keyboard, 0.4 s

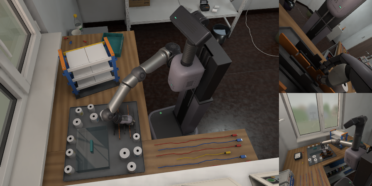R -67 1150 517, 11 99 1, 99 -11 11, 14, tips 13 26 105, 20 53 105, 5 53 105, -9 34 56. Base. Camera 1207, 0 84 54, 100 0 0

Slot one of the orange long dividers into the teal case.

> d1 f2 x11 thumb 0 6 0 index 0 -4 1 middle 0 -5 0
